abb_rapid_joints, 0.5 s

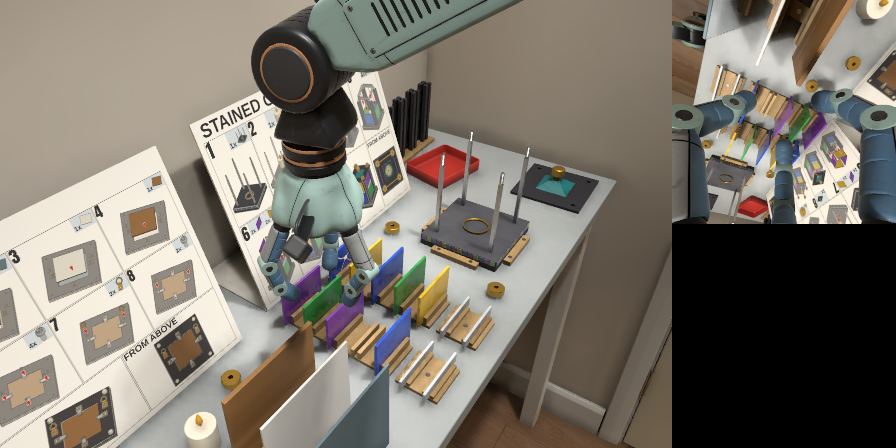R joints -1 16 96 -1 59 14, 475 4 978, -1 -1 -100, 97 -22 0, 55, tips 0 -36 146, 31 18 146, -31 18 146. Torso joints 216. Base. Camera 236 418 1396, 38 -72 -58, -89 -45 -3
MoveAbsJ [-0.8,16.0,95.8,-0.8,58.5,14.1], vmax, fine, tool0;
g_MoveTo 55.3;
Set_thumb [0.0,-35.9,146.4];
Set_index [30.7,17.9,146.3];
Set_middle [-30.7,17.9,146.3];
Set_torso [216.0];
Set_base [0.0,0.0,0.0];

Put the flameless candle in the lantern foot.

MoveAbsJ [-9.8,30.2,74.2,-2.3,65.8,46.1], vmax, fine, tool0;
g_MoveTo 55.8;
Set_thumb [0.0,-35.7,146.0];
Set_index [31.0,18.0,146.4];
Set_middle [-31.0,18.1,146.4];
